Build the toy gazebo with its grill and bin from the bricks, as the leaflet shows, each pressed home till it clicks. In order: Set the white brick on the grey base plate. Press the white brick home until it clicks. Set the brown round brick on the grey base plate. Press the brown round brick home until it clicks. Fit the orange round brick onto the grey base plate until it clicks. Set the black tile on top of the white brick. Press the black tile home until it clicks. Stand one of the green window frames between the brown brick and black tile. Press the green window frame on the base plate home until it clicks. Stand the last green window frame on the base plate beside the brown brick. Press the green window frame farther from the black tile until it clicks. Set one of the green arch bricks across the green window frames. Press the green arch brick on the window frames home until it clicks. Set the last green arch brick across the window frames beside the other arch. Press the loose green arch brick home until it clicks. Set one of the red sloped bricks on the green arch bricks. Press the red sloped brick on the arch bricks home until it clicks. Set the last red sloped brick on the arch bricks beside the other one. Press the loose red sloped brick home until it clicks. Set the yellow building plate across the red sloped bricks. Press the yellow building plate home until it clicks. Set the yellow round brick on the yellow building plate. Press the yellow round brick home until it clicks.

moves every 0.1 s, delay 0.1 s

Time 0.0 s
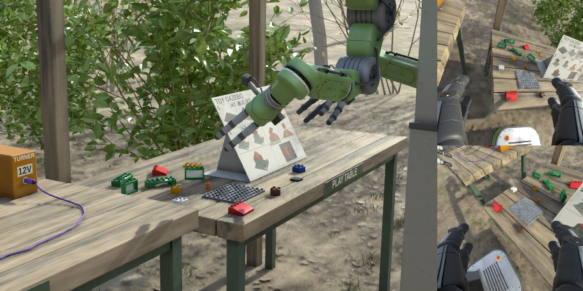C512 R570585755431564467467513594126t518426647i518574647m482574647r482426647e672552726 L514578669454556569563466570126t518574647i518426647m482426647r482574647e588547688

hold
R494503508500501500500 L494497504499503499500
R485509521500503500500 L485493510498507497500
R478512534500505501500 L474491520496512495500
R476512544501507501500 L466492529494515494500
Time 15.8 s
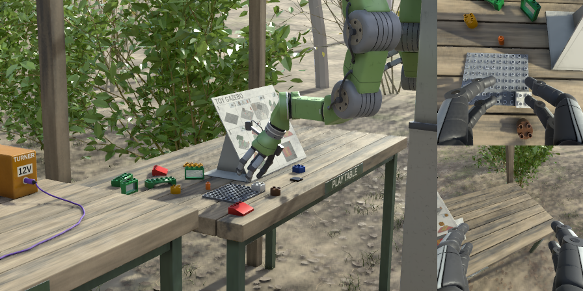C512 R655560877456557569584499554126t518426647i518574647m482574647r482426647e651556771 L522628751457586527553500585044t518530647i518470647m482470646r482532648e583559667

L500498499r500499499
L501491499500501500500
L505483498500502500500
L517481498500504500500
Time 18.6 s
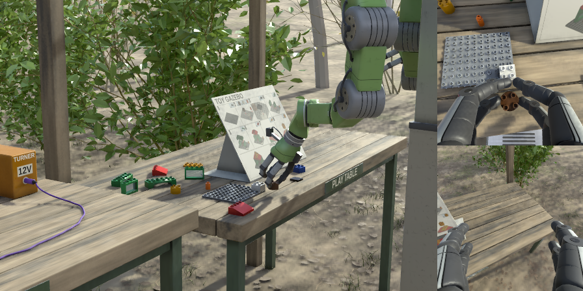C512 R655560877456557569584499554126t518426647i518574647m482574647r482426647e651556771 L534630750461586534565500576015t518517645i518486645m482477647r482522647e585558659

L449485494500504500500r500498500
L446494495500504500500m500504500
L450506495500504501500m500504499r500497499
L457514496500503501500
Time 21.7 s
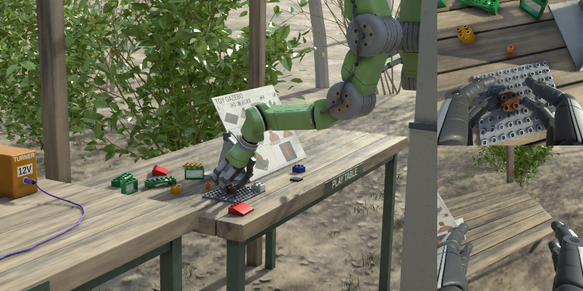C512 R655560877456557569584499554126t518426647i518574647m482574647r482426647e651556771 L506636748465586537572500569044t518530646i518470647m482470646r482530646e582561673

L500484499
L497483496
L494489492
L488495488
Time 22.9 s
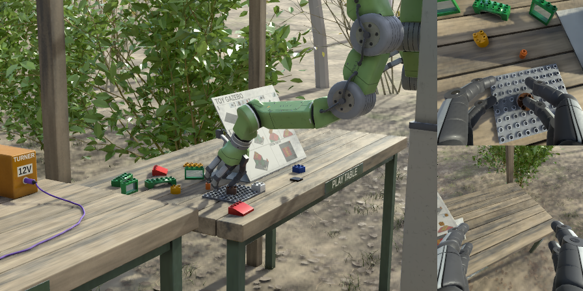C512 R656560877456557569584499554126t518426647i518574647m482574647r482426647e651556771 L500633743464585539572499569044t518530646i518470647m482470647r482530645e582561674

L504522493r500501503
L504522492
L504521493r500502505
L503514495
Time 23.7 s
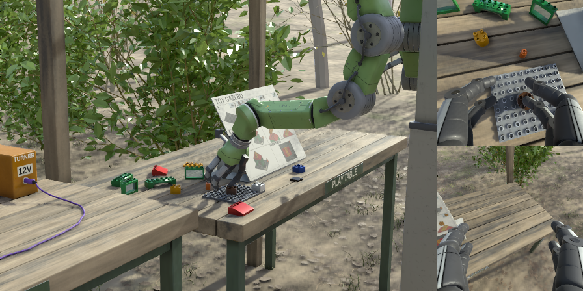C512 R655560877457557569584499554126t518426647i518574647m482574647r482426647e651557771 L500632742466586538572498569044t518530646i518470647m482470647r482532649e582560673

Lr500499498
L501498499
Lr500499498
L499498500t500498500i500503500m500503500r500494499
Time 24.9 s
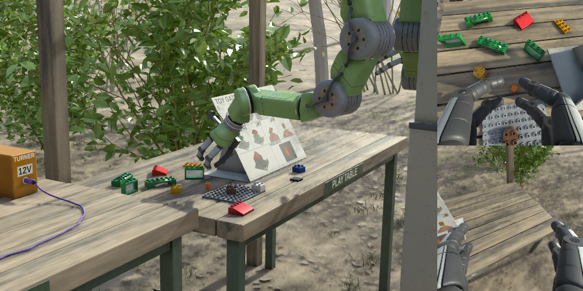C512 R655560877457558569584499554126t518426647i518574647m482574647r482426647e651556771 L490622762453579540565500576020t518520645i518483644m482482644r482516644e571561684

L496508507r500507502
R501499498500500500500 L500503501
hold
L501500498500499500500t500501500
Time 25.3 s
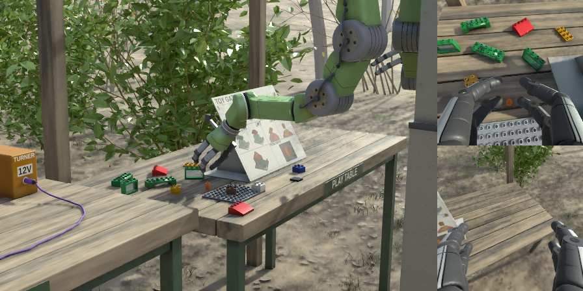C512 R655560877457558569584499554126t518426647i518574647m482574647r482426647e651556771 L488625766452578540564500577027t518522647i518479647m482479647r482521646e570561685

L500500499i500499500m500499500
L500500499500500500500
hold
hold
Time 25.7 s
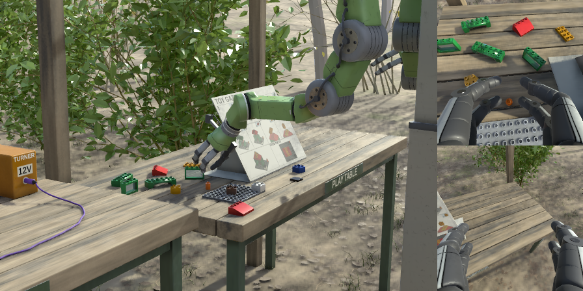C512 R655560877457558569584499554126t518426647i518574647m482574647r482426647e651556771 L488625766451578540564500577028t518522647i518478647m482478647r482522646e570561685

hold
hold
R500499498
L499500498
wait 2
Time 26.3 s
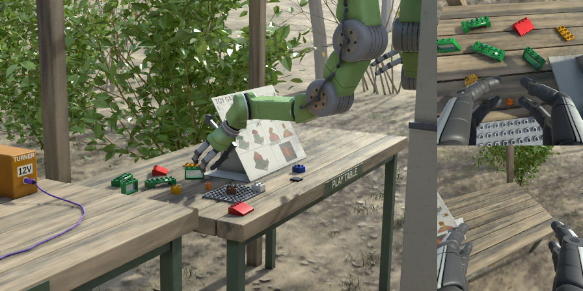C512 R655560877457558569584499554126t518426647i518574647m482574647r482426647e651556771 L488625765451578540564500577029t518522647i518478647m482478647r482522646e570561685

L501499499
hold
L501504499
L500512499
L500520498
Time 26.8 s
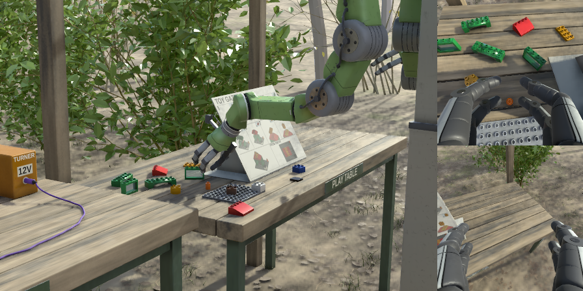C512 R655560877457558569584499554126t518426647i518574647m482574647r482426647e651556771 L488626765451578540564500577029t518522647i518478647m482478647r482522646e570561686

L500524498
L501522499t500495500i500506500m500505500r500495500
L501516499t500490500r500491500
L501510498t500495500i500506500m500505500r500496500
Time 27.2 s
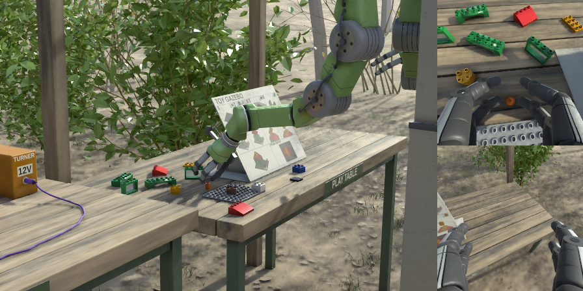C512 R655560877457558569584499554126t518426647i518574647m482574647r482426647e651556771 L488635766452578540564500577023t518520647i518480647m482480647r482520646e568562687

Lt500495500i500506500m500505500r500495500
L500500499m500505500r500497500
Lt500494498i500508497m500508497r500492497
Lt500487495i500518492m500518492r500482492
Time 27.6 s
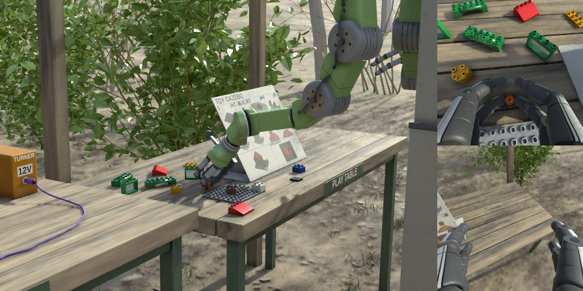C512 R655560877457558569584499554126t518426647i518574647m482574647r482426647e651556771 L488637765451578540564500577010t518513647i518487647m482485647r482514647e568562687

Lt500500501i500499500m500502500r500498500
Lt500504502i500495503m500502501
L500498499t500505502r500499501
L502487500500501500500i500497501
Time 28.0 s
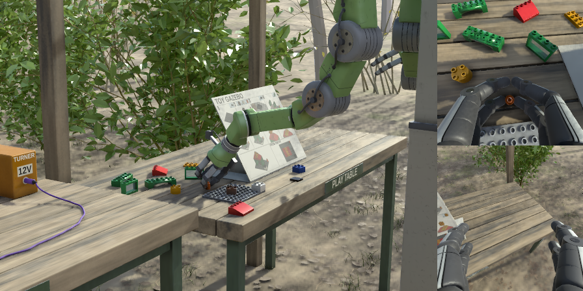C512 R655560877457558569584499554126t518426647i518574647m482574647r482426647e651556771 L488637765451578540564500577006t518511646i518489646m482485647r482514647e568562687

L507475502500502500500m500503499r500497500
L521471507500505500500m500504499r500496499
L534476512500507500500
L539492515500508500500m500504498
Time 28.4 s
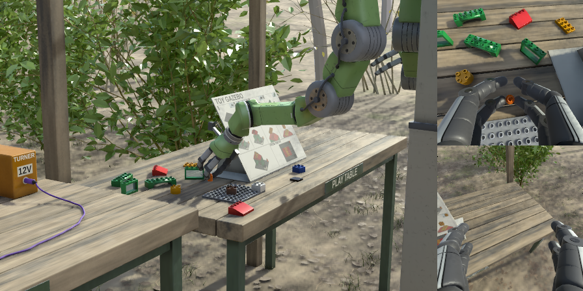C512 R655560877457558569584499554126t518426647i518574647m482574647r482426647e651556771 L494628768453578542567500574008t518512647i518488647m482486648r482514648e573561683

L536509514500508500500r500495498
L523518509m500505498
L511518503501503500500
L503512500r500495498
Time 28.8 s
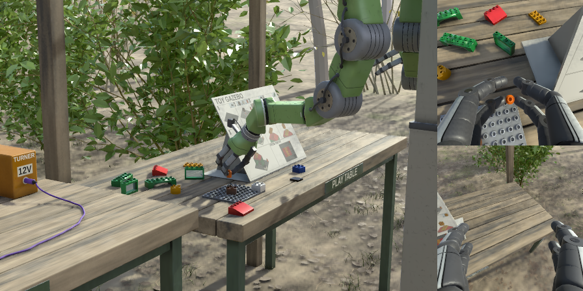C512 R655560877457558569584499554126t518426647i518574647m482574647r482426647e651556771 L506631773457578546573501568009t518512647i518488647m482486647r482514647e574562682

Lr500494498
Lm500506498
hold
hold
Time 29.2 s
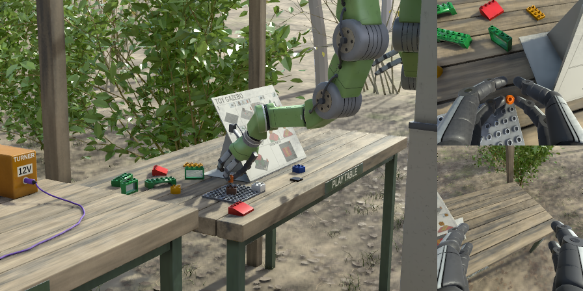C512 R655560877457558569584499554126t518426647i518574647m482574647r482426647e651556771 L506633773457577547574500567009t518512647i518488647m482486647r482514647e574562682

L500500498r500494497
L500502498m500507497r500493497
L500503498
L500502499
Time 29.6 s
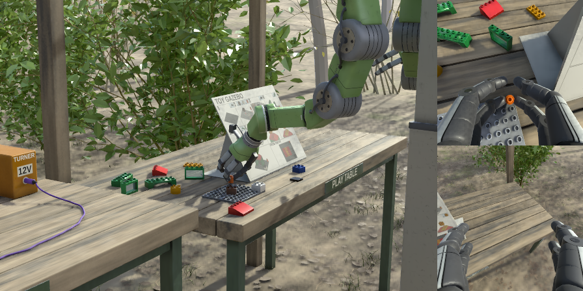C512 R655560877457558569584499554126t518426647i518574647m482574647r482426647e651556771 L506634773457578547574500567009t518512647i518488647m482486647r482514647e574562682

L500502499m500508497
L500502499
Lr500493497
L501501499
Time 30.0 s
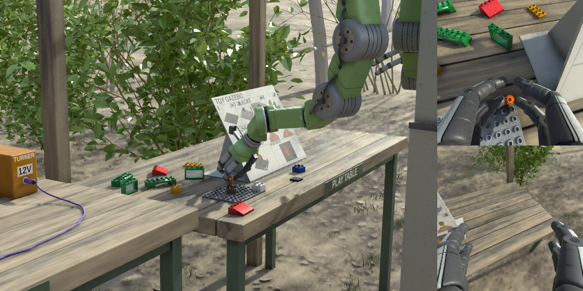C512 R655560877457558569584499554126t518426647i518574647m482574647r482426647e651556771 L506635773457577547574500567009t518512647i518488647m482486647r482513646e574563683

Lr500492498
Lm500509497
hold
hold
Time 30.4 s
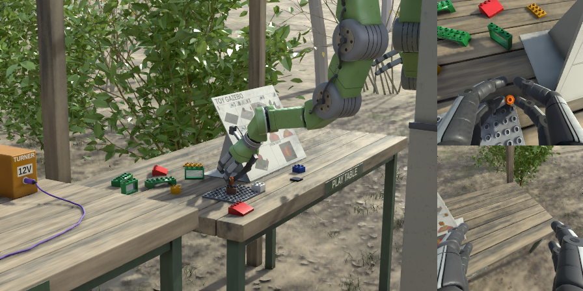C512 R655560877457558569584499554126t518426647i518574647m482574647r482426647e651556771 L507635773457577547574500567009t518512647i518488647m482486647r482513647e574563683

hold
L500503499m500510497
L499505499r500491497
L499505499
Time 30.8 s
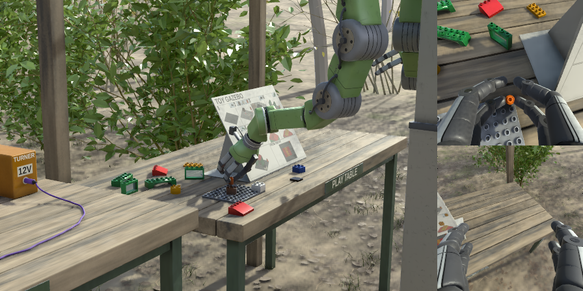C512 R655560877457558569584499554126t518426647i518574647m482574647r482426647e651556771 L506636773457577547574500567009t518512647i518488647m482487647r482513647e574563683

L500504499
L500502499m500510497
L500500499r500491497
hold
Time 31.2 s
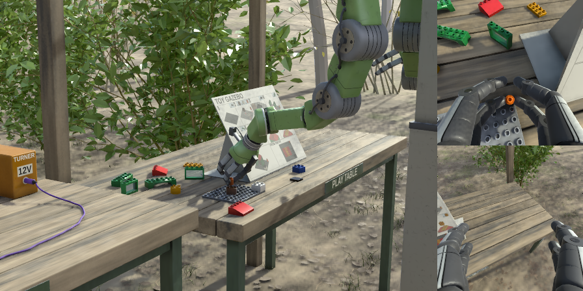C512 R655560877457558569584499554126t518426647i518574647m482574647r482426647e651556771 L506636773457577547574500567009t518512647i518488647m482487647r482513647e574563683

L500500499
Lm500511496r500490496
hold
Lt500503500i500497500m500508496r500493496
Lt500508500i500492500m500502497r500499497
L500499499t500510500i500490500m500498497r500503497
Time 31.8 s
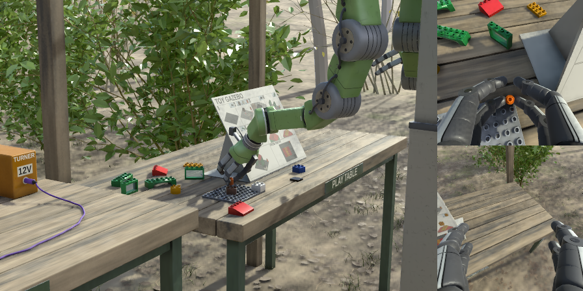C512 R655560877457558569584499554126t518426647i518574647m482574647r482426647e651556771 L506636773457578547574500567012t518514647i518486647m482487647r482514646e574563683

Lt500507500m500497498r500504498
Li500496500m500495499r500504499
Lm500494501r500505501
Lm500494502r500505502
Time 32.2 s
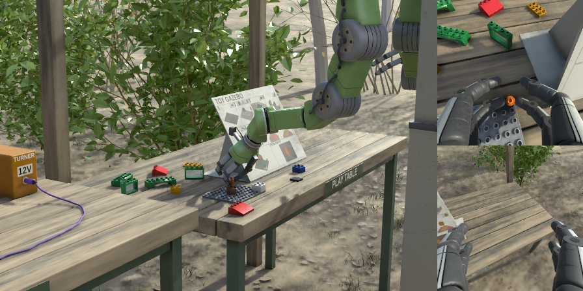C512 R655560877457558569584499554126t518426647i518574647m482574647r482426647e651556771 L506636773457578547574500567029t518522647i518478647m482483644r482518644e574563683

L500498499
L500492499
L500486499m500499501r500501501
L500484499
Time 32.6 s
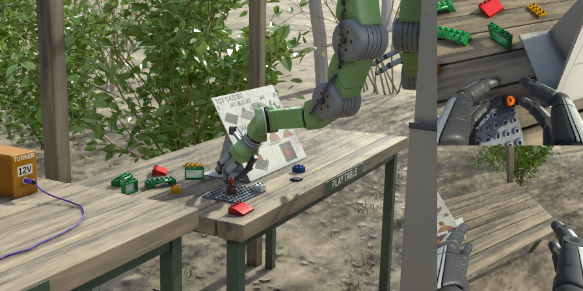C512 R655560877457558569584499554126t518426647i518574647m482574647r482426647e651556771 L506634773457577547574500567029t518522647i518477647m482478646r482522646e574562682

L500487499
L500492499
hold
L500499499
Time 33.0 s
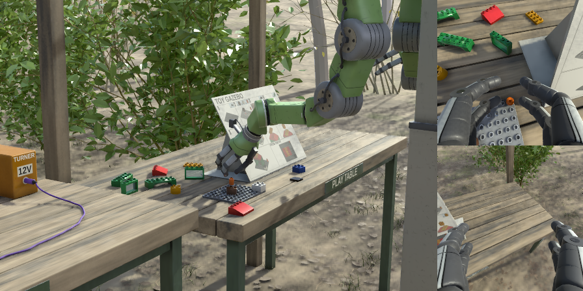C512 R655560877457558569584499554126t518426647i518574647m482574647r482426647e651556771 L506630773457578547574500567029t518522647i518477647m482478647r482523647e575562681

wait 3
Lt500503501i500497501m500497501r500502501
Lt500515504i500485504m500485504r500515504
Lt500530504i500467504m500467504r500533504
Lt500542500i500457500m500458500r500543500
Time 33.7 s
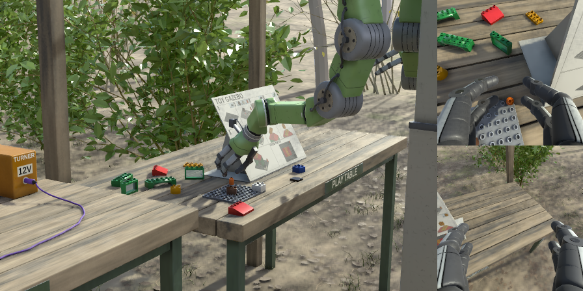C512 R655560877457558569584499554126t518426647i518574647m482574647r482426647e651556771 L506629773457577547574500567059t518538651i518463651m482463651r482537651e575562682

Lt500535496i500463496m500463496r500537496
Lm500478495
Lt500510497i500491497r500509497
Lt500508497
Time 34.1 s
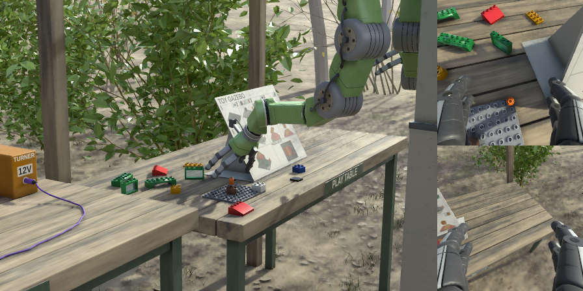C512 R655560877457558569584499554126t518426647i518574647m482574647r482426647e651556771 L506630773457578547574500567126t518571648i518427647m482427647r482573647e575562682

Lt500507497
hold
Lt500503498
hold
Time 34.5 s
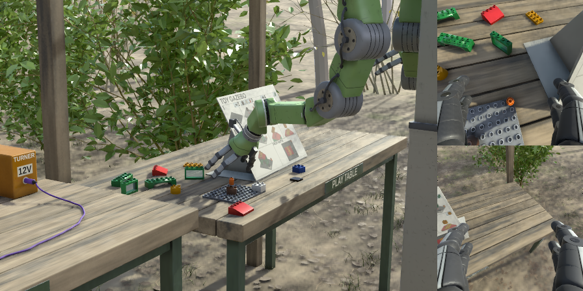C512 R655560877457558569584499554126t518426647i518574647m482574647r482426647e651556771 L506629773457577547574500567126t518577645i518426647m482426647r482574647e575562682

L502497499500501500500t500494501i500504500m500504500r500496500
L507491501500504500500t500487502i500509500m500510500r500491500
L514486504500509500500t500484502i500511500m500512500r500489500
L520487506500514500500t500488501i500511500m500511500r500489500
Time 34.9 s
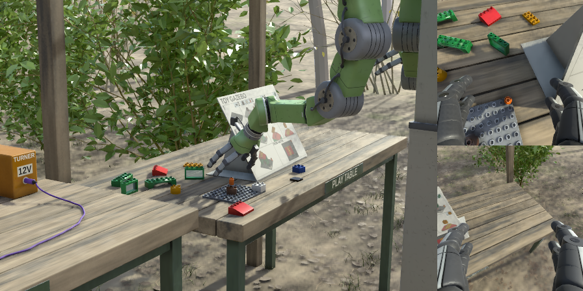C512 R655560877457558569584499554126t518426647i518574647m482574647r482426647e651556771 L509626774460578549578500563114t518565647i518435647m482436647r482565647e576562680

L525492507500518500500t500493500i500511500m500511500r500490500
L527496509500520500500t500495500i500511500m500511500r500490500
L528497510501520500500t500496500i500511500m500511500r500490500
L528498509500520499500t500494500i500511500m500511499r500490500
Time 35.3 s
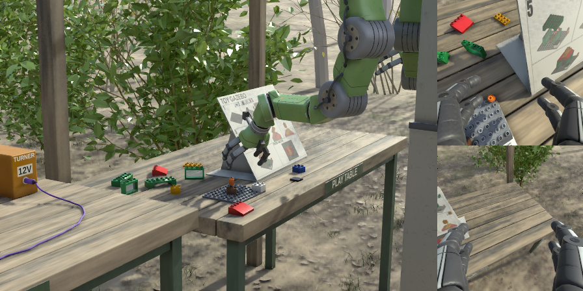C512 R655560877457558569584499554126t518426647i518574647m482574647r482426647e651556771 L520624778474577558592501540092t518556647i518448647m482449647r482553647e577561678

L528499509500520499500t500493499i500511495m500511494r500489497
L527500510500520499500t500492500i500511491m500512490r500489493
L527501509500520499500t500491499i500512485m500513485r500488487
L528501509500520500500t500491495i500511488m500510489r500489486
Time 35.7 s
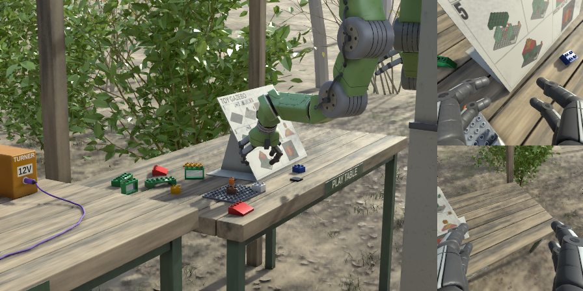C512 R655560877457558569584499554126t518426647i518574647m482574647r482426647e651556771 L533624783492578562599500512066t518547647i518464638m482465637r482537640e577561679

L528501510501520500500t500491492i500504494m500503494r500496493
L527501510501520499500t500491489i500503498m500502499r500497496
L527501510500520499500t500489490i500499500m500502499r500501500
L527502510500520500500t500490498i500507497m500509497r500492497
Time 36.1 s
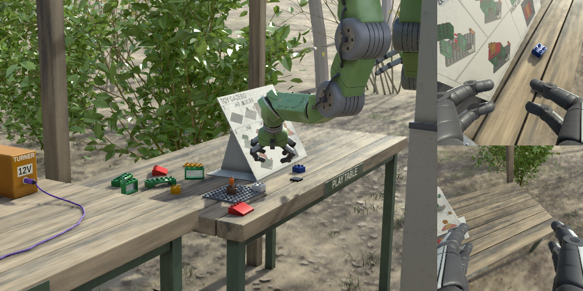C512 R655560877457558569584499554126t518426647i518574647m482574647r482426647e651556771 L545625787510578562599501484048t518533635i518469631m482470631r482531632e575561682

L528503509500520500500t500503502i500501499m500501500r500498499
L527503509500520499500t500502497
L527503510500520499500t500500494m500496501
L525504509500519499500t500497497i500502500m500501500r500498500
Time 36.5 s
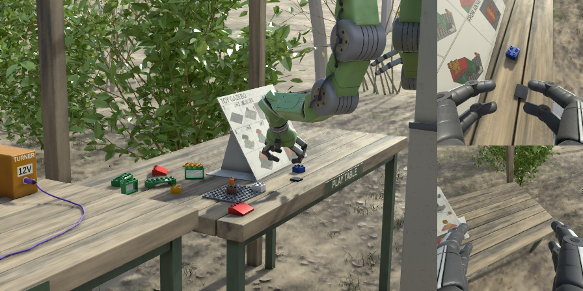C512 R655560877457558569584499554126t518426647i518574647m482574647r482426647e651556771 L557626792527578557590501456044t518532632i518471630m482472631r482529631e573561688

L523506508500517500500t500495499i500510496m500509496r500490496
L517507506500513500500t500499499i500499500m500499500r500501500
L512507503500508500500t500499499i500498501m500497501r500502501
L506504501500504499500t500501500i500494502m500494502r500506502
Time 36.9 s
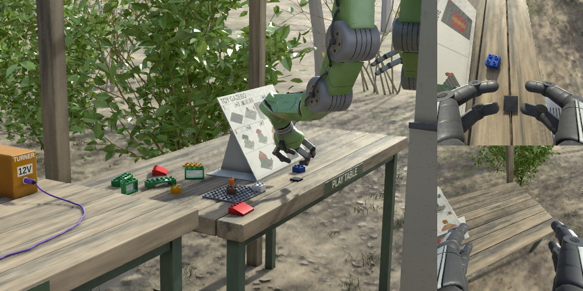C512 R655561877457558569584499554126t518426647i518574647m482574647r482426647e651556771 L564630795537578550580500440039t518529630i518473630m482473630r482527630e571560695

hold
hold
L500500498
L500502499
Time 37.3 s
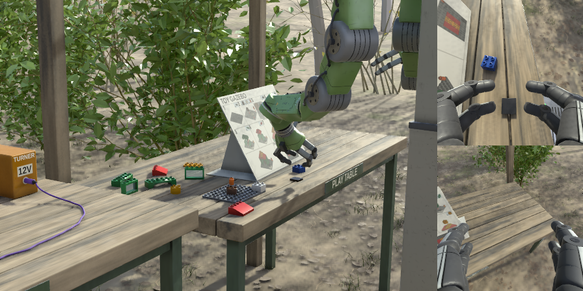C512 R655560877457558569584499554126t518426647i518574647m482574647r482426647e651556771 L565630795539578550579500439042t518529631i518471630m482471631r482529631e570560695

L500510499
L500518500
L500523499
L500522499t500494499i500504500m500504500r500496500
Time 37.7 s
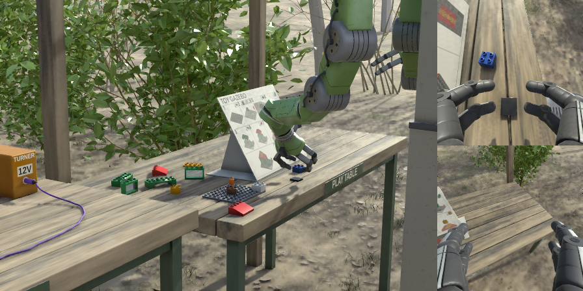C512 R655560877457558569584499554126t518426647i518574647m482574647r482426647e651556771 L565636795539578550579500439043t518529631i518471630m482471631r482529631e569561698

L500518499t500489499i500509500m500509500r500491500
L500512499t500488500i500512500m500512500r500488500
L500506499t500492500i500511500m500511500r500489500
L500502498t500504500i500502499m500502499r500498499
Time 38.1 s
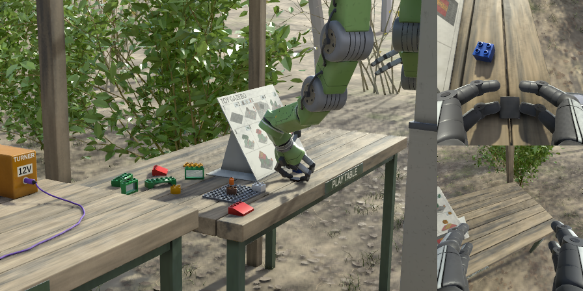C512 R655560877457558569584499554126t518426647i518574647m482574647r482426647e651556771 L565642795539577550579500439019t518517631i518481630m482479631r482521631e568561700

Lt500501498i500506496m500508495r500491495
Lt500495495i500512491m500516490r500483490
Lt500490494i500516490m500520488r500480488
Li500511494
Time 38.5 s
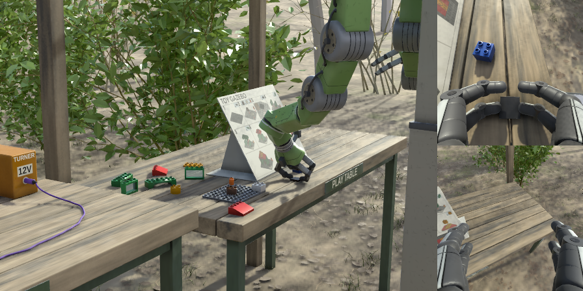C512 R655560877457558569584499554126t518426647i518574647m482574647r482426647e651556771 L565642795538578550579500439005t518514626i518493623m482479630r482521630e568561700

Lt500497499i500504499
Lt500500501i500500502
Li500499502
L500500498t500501500m500519489r500481489
L500497498t500502500i500498501m500518491r500482491
L500493498t500503501i500497502m500516492r500484492
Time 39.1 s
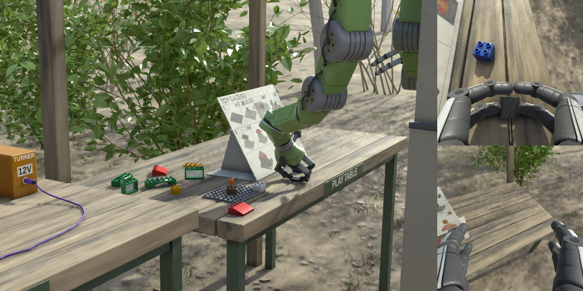C512 R655560877457558569584499554126t518426647i518574647m482574647r482426647e651556771 L565642795538578550579500439001t518512625i518496623m482479630r482521630e568561699

L500490499i500496502m500515492r500485492
L500488498
L498481497i500499500
L495476493500499500500t500499499i500501499m500517491r500483491
